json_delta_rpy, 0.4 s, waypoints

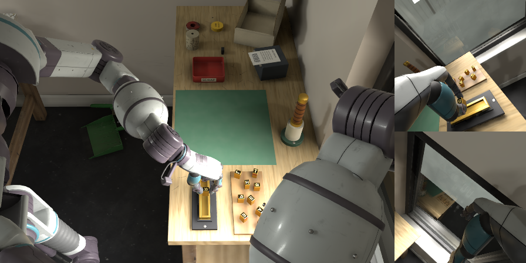R 756 -277 590, 0 0 -100, 100 0 0, 119, tips 21 -14 152, 30 130 154, 6 130 155. L 499 55 96, 1 -1 -100, -100 9 -1, 5, tips 22 -40 153, 25 -74 155, 9 -56 79. Base. Camera 344 -610 1244, 12 61 -78, 98 -18 1

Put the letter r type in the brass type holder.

{"right": {"position": {"x": -0.4, "y": 0.1, "z": 0.3}, "thumb": {"thumb_x": 0.0, "thumb_y": 0.1, "thumb_z": 0.0}}, "left": {"position": {"x": 2.3, "y": 31.6, "z": -3.4}, "rotation": {"roll": -0.2, "pitch": -1.3, "yaw": 0.5}, "grip": 0.00, "thumb": {"thumb_x": 3.5, "thumb_y": -22.0, "thumb_z": -7.1}, "index": {"index_x": 3.2, "index_y": 22.1, "index_z": -8.2}, "middle": {"middle_x": 0.0, "middle_y": 0.0, "middle_z": -0.1}}}
